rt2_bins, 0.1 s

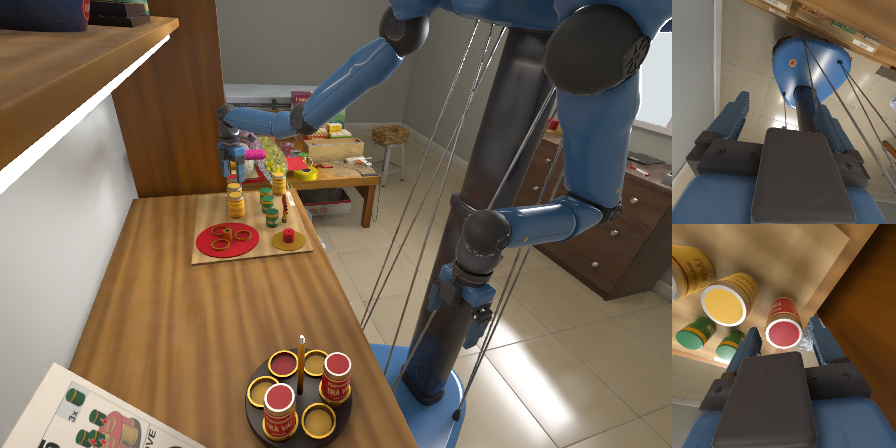R 407 -688 99, 0 0 -100, 48 -88 0, 71. L 165 216 131, 0 0 -100, 0 -100 0, 94. Base. Camera 629 516 645, -42 -74 -53, -89 45 8

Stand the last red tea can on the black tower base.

0 128 128 124 128 128 128 64 128 128 128 128 128 128 0 128 128 128
